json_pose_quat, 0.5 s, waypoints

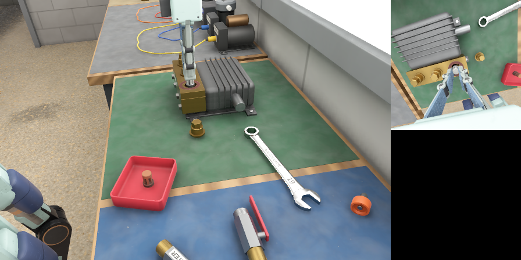R 520 -85 970, 0 0 -100, -38 -92 0, 16. Base. Camera 200 -681 1275, 39 71 -58, 86 -51 -6
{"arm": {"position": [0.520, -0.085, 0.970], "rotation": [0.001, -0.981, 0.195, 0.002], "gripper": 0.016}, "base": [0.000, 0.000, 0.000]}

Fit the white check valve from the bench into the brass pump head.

{"arm": {"position": [0.520, -0.085, 0.946], "rotation": [0.001, -0.981, 0.194, 0.001], "gripper": 0.010}}
